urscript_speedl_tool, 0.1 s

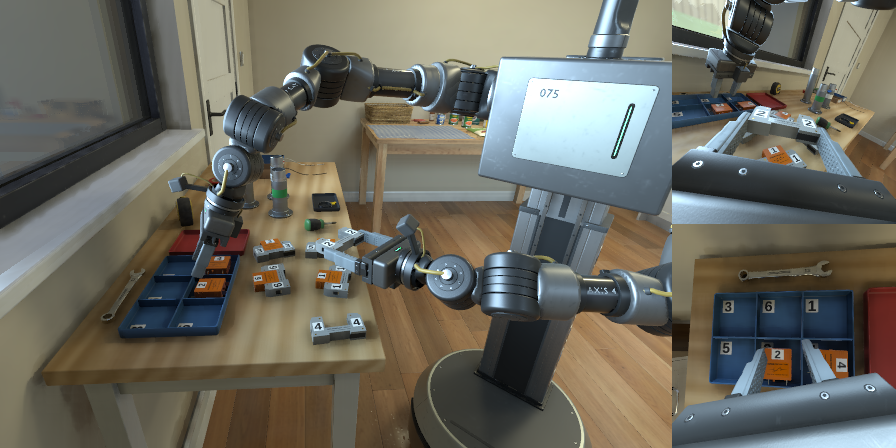R -255 381 615, -42 90 -13, -30 0 95, 50. L 31 331 608, -76 6 65, 65 1 76, 89. Camera 445, 1 43 90, 100 -3 0

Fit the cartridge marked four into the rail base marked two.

speedl(in_tool([-0.024, 0.042, -0.011, 0.22, -0.02, -0.68]), a=5) # right
rq_move(140) # right
speedl(in_tool([0.000, -0.001, 0.000, 0.00, 0.00, 0.00]), a=5) # left
rq_move(71) # left
